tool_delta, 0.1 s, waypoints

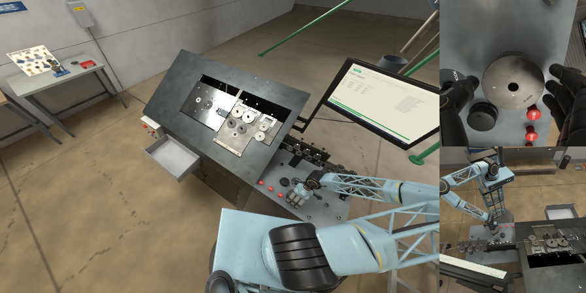R 541 1042 350, 0 100 0, -67 0 -74, 115, tips 0 -70 176, 30 68 178, 0 68 178, -30 68 178. Base. Camera 1940, 0 79 61, 100 0 0

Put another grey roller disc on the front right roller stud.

R499500499500500500499t500502500i500499500m500499500r500499500 B500500500
